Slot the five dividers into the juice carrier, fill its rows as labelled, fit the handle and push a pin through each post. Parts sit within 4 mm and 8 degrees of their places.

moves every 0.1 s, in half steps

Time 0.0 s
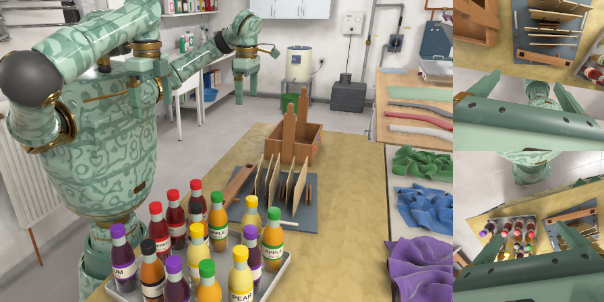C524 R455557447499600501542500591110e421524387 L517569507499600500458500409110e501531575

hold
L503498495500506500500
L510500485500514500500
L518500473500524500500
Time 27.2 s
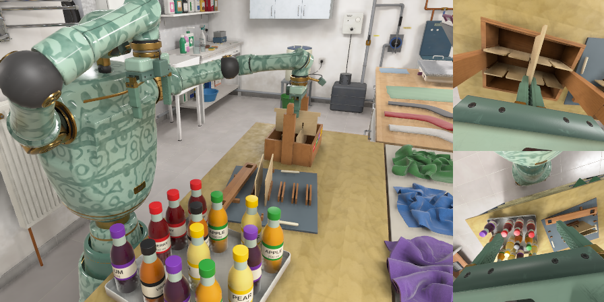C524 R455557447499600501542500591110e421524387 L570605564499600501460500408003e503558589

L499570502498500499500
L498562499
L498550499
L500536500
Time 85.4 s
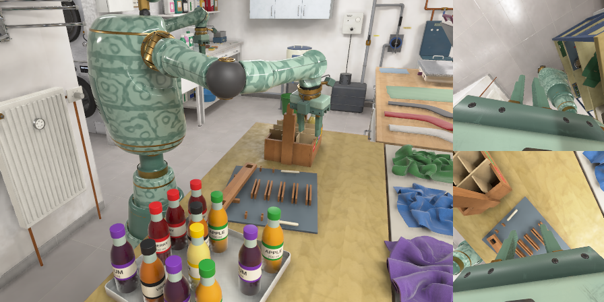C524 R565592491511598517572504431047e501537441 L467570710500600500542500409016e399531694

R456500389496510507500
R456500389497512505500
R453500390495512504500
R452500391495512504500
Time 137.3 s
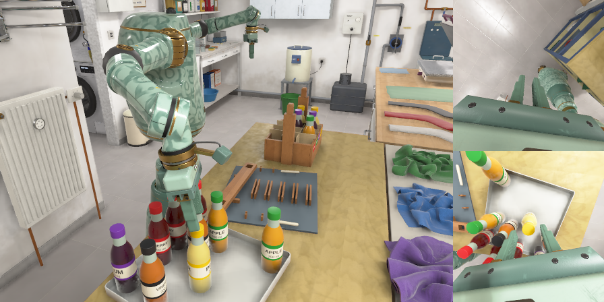C524 R487597387518598500494501400047e441530448 L534570715500600500509500400016e464531722

R499546497
R498534499
R499520502
R499508502
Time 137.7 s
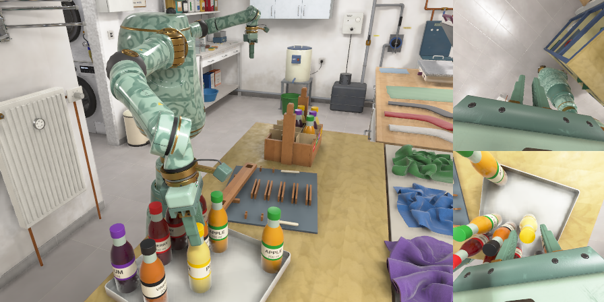C524 R487604386518598499494500400047e442533448 L534570715500600500509500400016e464531722

hold
hold
R500500500500500500460
R500500500500500500460
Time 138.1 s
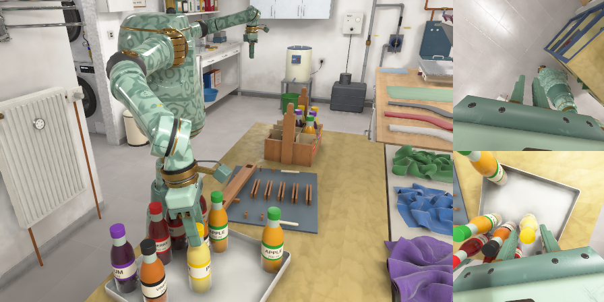C524 R487605386518598499494500400031e442533448 L534570715500600500509500400016e464531722

R500498500500500500460
R500498500500500500490
R500498500500500500490
R500498500500500500490
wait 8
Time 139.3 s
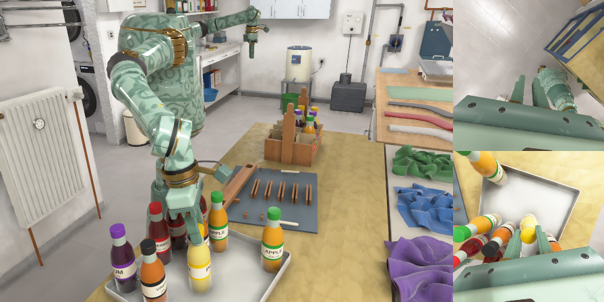C524 R487605386518598499494500400029e443533448 L534570715500600500509500400016e464531722

R499472502
R499444502
R497414501
R500394500e485474504
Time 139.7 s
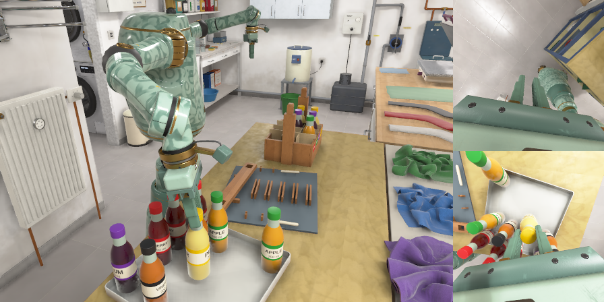C524 R487595386518598499494500400029e440529448 L534570715500600500509500400016e464531722

R501384506501494498500e491468503
R504386512501488498500e491464506
R507390526500482500500
R513396542499480497500
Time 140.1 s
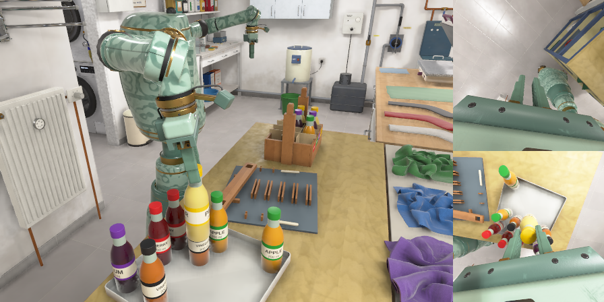C524 R488569390517599501504500400029e438521449 L534569715500600500509500400016e464531722

R519412565499478497500
R524428583501478498500
R528450598501480498500
R533470606501482498500e460496514
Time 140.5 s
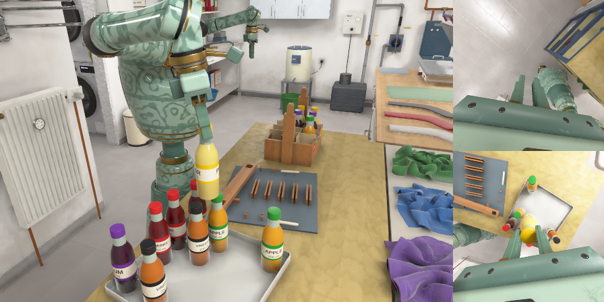C524 R492557405518598503517500401029e430514453 L534570715499600500509500400016e464531722

R532486610501482498500e467508509
R532494610503482499500
R533498613503484499500
R534498614503484499500
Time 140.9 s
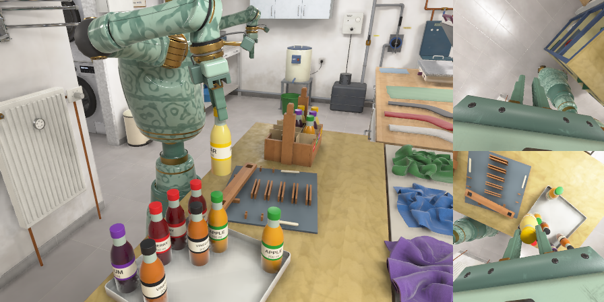C524 R499555431517598505530500405029e425515455 L534570715499600500509500400016e464531722

R533498613501484498500e499516497
R533500613501484498500
R533500613501484498500
R534500614503484499500
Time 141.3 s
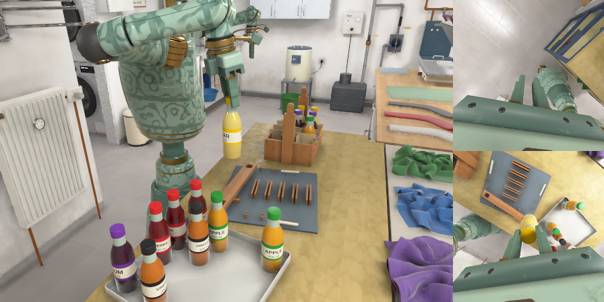C524 R506555454516598507541500409029e426518454 L534570715500600500509500400016e465531722

R536500613502484501500
R538502612502484501500e556520477
R540502613503484499500e570522477
R541502611501482498500e584522479
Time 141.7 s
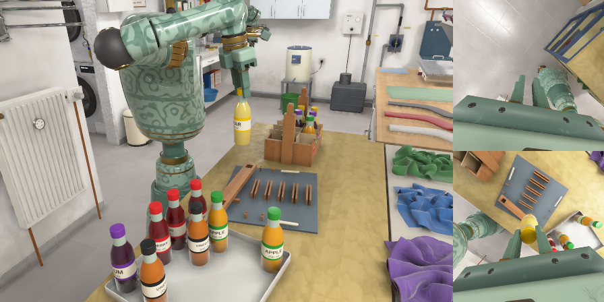C524 R513556476515598509551500414029e437521450 L534570715499600500509500400016e464531722

R541504611503482499500e596524482
R541504611503484499500
R544506611503484499500
R544506611501484498500
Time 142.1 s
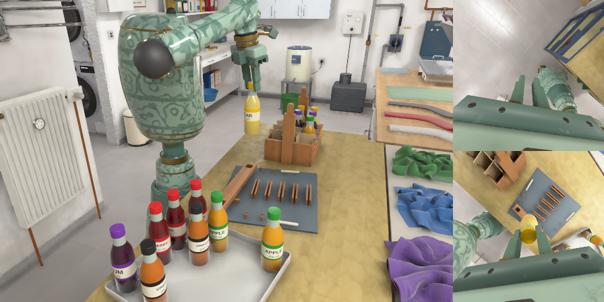C524 R522557499514598511561500420029e459526447 L534570715499600500509500400016e465531722

R545508609501484498500
R545508609502484501500e639532537
R546508608502484501500e629526548
R546508605501484498500
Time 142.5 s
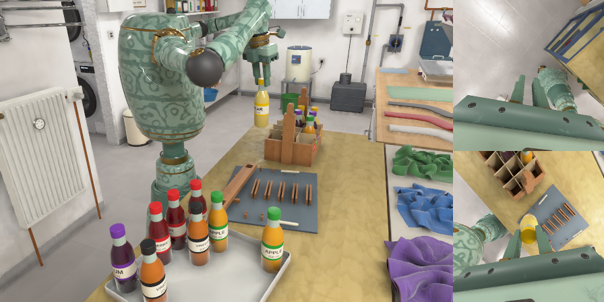C524 R531560521512598512569501428029e488533455 L534570715499600500509500400016e465531722

R546510605501484498500
R549510603500484500500
R549512603500484500500
R549512603501484498500
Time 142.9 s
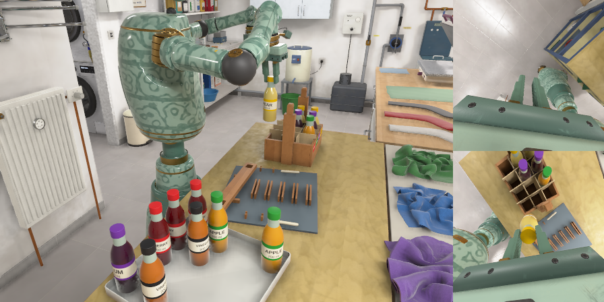C524 R540562540511599513576501435029e509536470 L534570715499600500509500400016e464531722

R551512601501484498500
R551512601500484500500
R551512601500482500500
R551512601501484498500
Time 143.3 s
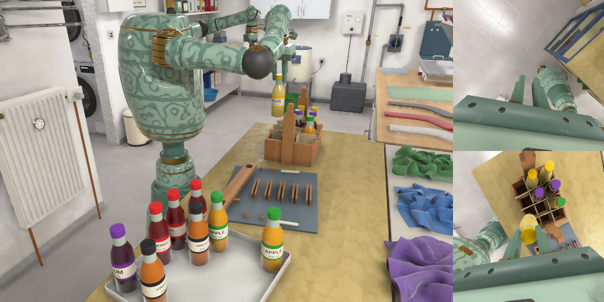C524 R550565561509599514583501444029e523536489 L534570715499600500509500400016e464531722

R551512601501484498500e541506597
R551514601501484498500e534504600
R550518598501484498500
R547522589501484498500
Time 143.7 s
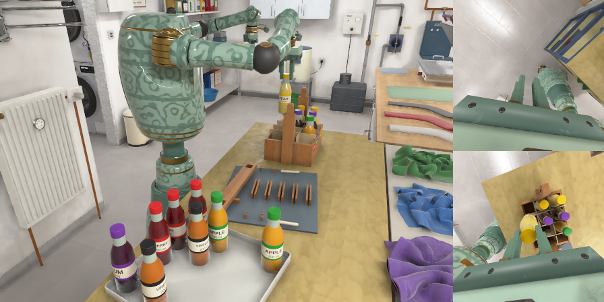C524 R561570585507598516590501455029e531537509 L534570715499600500509500400016e464531722

R531530559501486498500
R517536526500492500500
R505526503500496500500
hold
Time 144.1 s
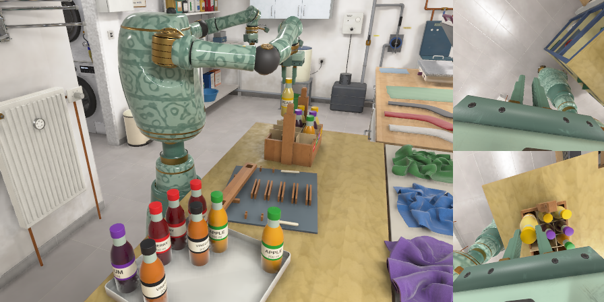C524 R564576591506598517592501461029e532539518 L535570715499600500509500400016e464531722

R499498497
hold
R501498498
R501508498
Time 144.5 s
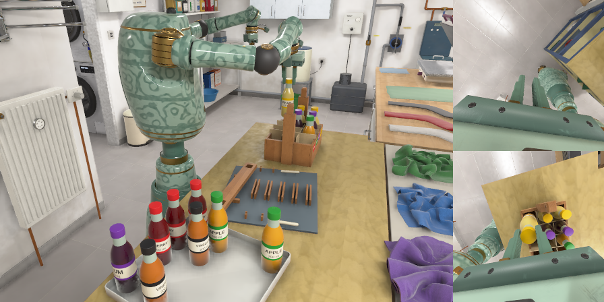C524 R565576590506598517592501461029e532539518 L534570715499600500509500400016e464531722

R504518498
R501526498
R500528500498500499500
R498540499
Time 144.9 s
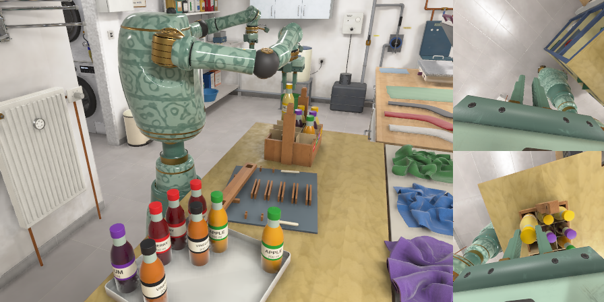C524 R565582590506599516592500461029e531542517 L534570715499600500509500400016e464531722

R498550499
R498562499e491548499
R498566499e488550499
R498564499e490540501
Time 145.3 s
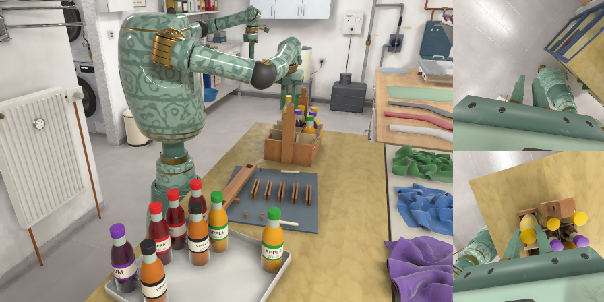C524 R565596590506598516592501460029e530551518 L535570715499600500509500400016e465531722

R498552499e494522498
R497538501e497510498
R498524499e498502499
Re498500499
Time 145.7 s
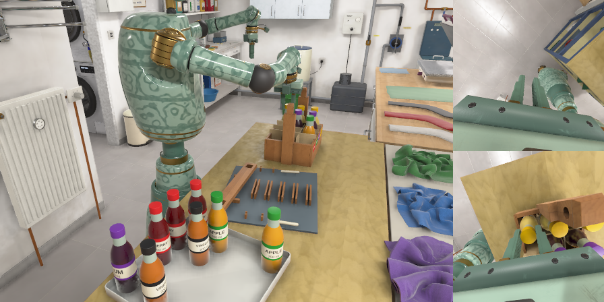C524 R565603591506598516592501461029e529554517 L534570715499600500509500400016e464531722

R498500499
hold
hold
R498500499500500500512
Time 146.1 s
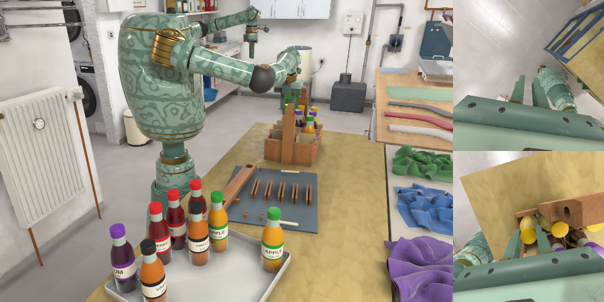C524 R565603590506599516592500460029e528554517 L534570715499600500509500400016e464531722

hold
hold
hold
R500486500
R500462500
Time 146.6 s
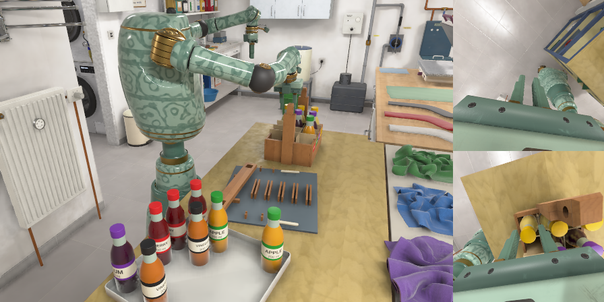C524 R565602590507599516592500460041e529554517 L534570715499600500509500400016e464531722

R495434489502506501500
R486416474502516501500
R477424448500522500500
R464452421500524500500
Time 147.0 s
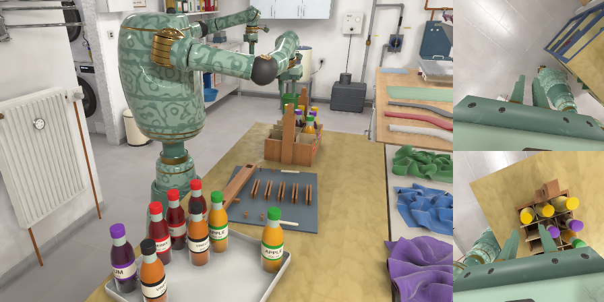C524 R562587583509598516587500450041e530546511 L534570715499600500509500400016e464531722

R456480401500524500500
R451496393500522500500
R451500393499522502507
R451500393499520502500
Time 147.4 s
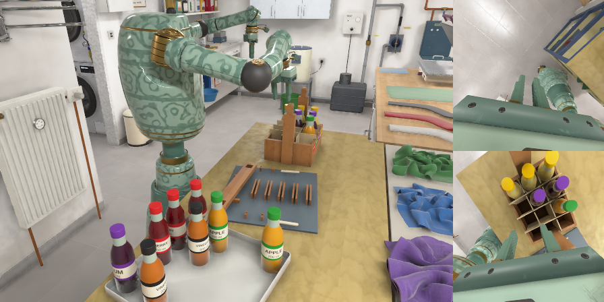C524 R553586562511598514578500437048e522546490 L534570715499600500509500400016e464531722

R451500393499520502500e438508406
R449500392501522503500
R449502392501522503500
R449500392500520500500
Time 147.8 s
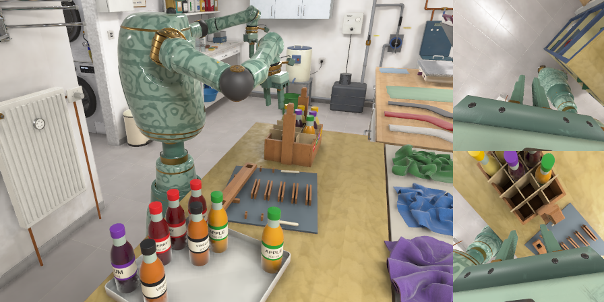C524 R543585540513598513567501426048e508547471 L534570715499600500509500400016e464531722

R449500392499520502500
R449500392499522502500
R452502391499522502500
R451502390499520502500
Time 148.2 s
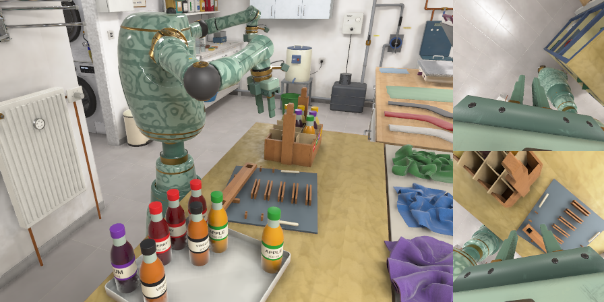C524 R533586517515598511555501417048e486541455 L534570715500600500509500400016e464531722

R449500392499520502500
R450498395498520499500
R450498395498520499500
R451500393499520502500
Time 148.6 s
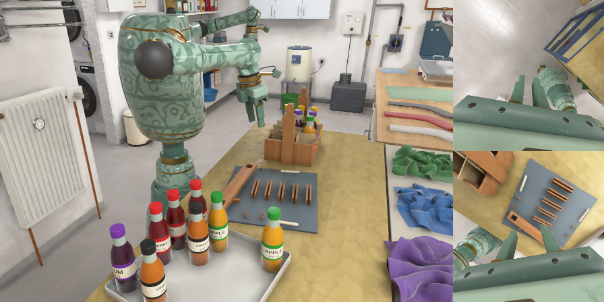C524 R524586498516598508544500410048e459527447 L534570715500600500509500400016e464531722

R451500393499522502500e391436509
R451500393500522500500e397448518
R449498392500520500500e405456523
R448498394499520502500e423464526
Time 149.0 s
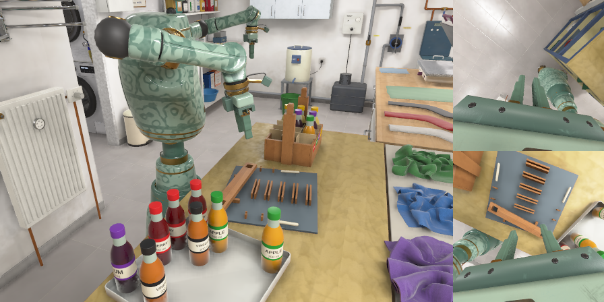C524 R513586473517598506529501404048e438515451 L534570715500600500509500400016e464531722

R450500395499522502500e433472525
R449502396500522500500e440480525
R443502397500520500500e447484525
R440502400499520502500e454488522
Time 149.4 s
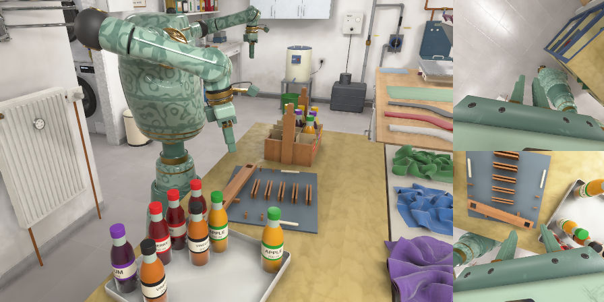C524 R504586454518598504515501401048e425510456 L534570715500600500509500400016e464531722

R438504401499522502500e462492521
R435506403499522502500e466496518
R431508406497520501500e470500516
R430508407497520501500e474502514
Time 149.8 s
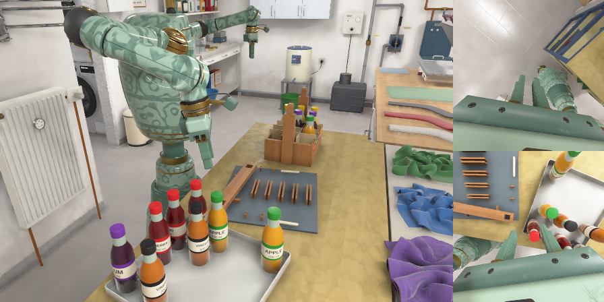C524 R489587432518598500499501400048e417509460 L534570715500600500509500400016e464531722

R427510411500522500500e479506510
R422510415500522500500e483510508
R421510416499522502500e484512506
R420512418499520502500
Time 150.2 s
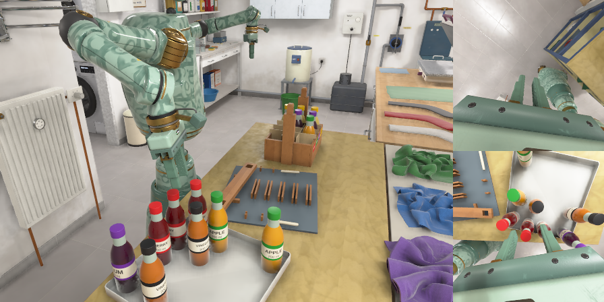C524 R473590414518598498483501401048e413511462 L534570715500600500509500400016e464531722

R420512418499520502500
R417514418499522502500
R419514420499522502500
R421512421500520500500
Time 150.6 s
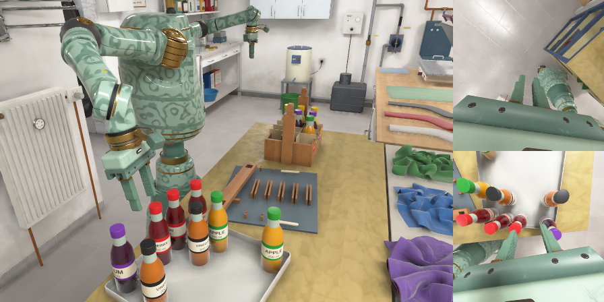C524 R456593397517598496468501405048e414515460 L534570715500600500509500400016e464531722

R431510430498518499500
R447508446497514501500
R469506467499508502500
R488502485
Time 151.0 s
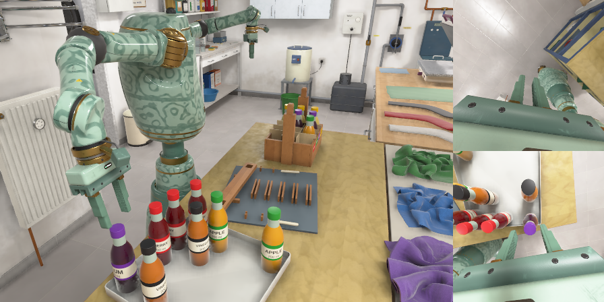C524 R447594387517598494461501408048e417520457 L534570715500600500509500400016e464531722

hold
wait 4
R500500500
hold
hold
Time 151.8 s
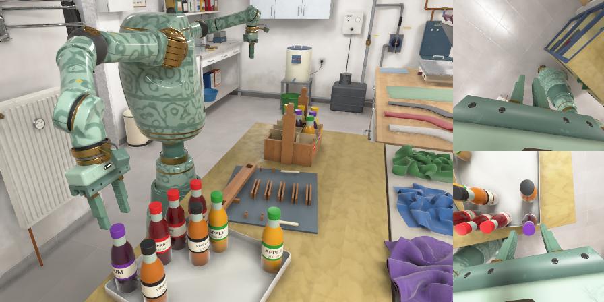C524 R447594386517598494460501408048e418520457 L534570715500600500509500400016e464531722

R500518500
R500534500
R499544497e501532498
R498542499
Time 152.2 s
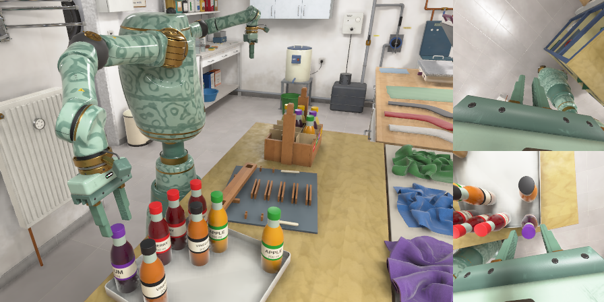C524 R447600386517598494460501408048e418524456 L534570715499600500509500400016e464531722

R498532499
R500516500
R500506500
hold
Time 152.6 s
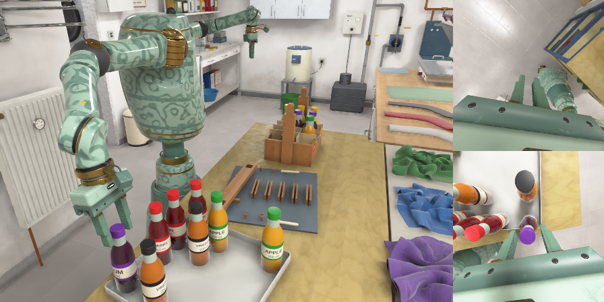C524 R446605386517598494460501408048e419527456 L534570715500600500509500400016e465531722

hold
R499500502500500500460
R499500502500500500460
R500500500500500500469
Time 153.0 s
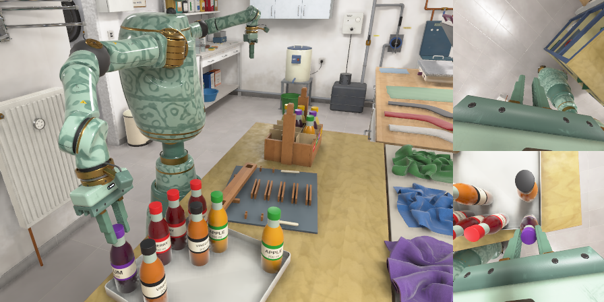C524 R446605386517598493460501408028e419527456 L534570715500600500509500400016e465531722

hold
hold
hold
R500474500
R500446500
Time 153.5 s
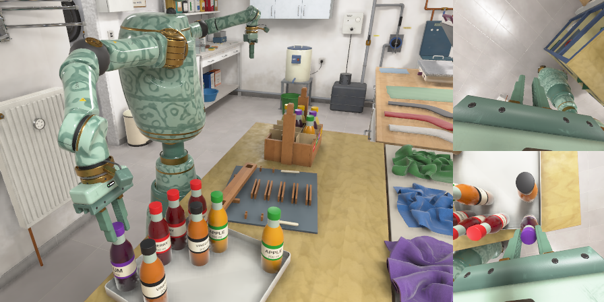C524 R447602386517598494460501408029e419526456 L534569714499600500509500400016e465531722

R497414501498502499500
R498390503498500499500
R501380506498492499500
R507382512500484500500e497444515
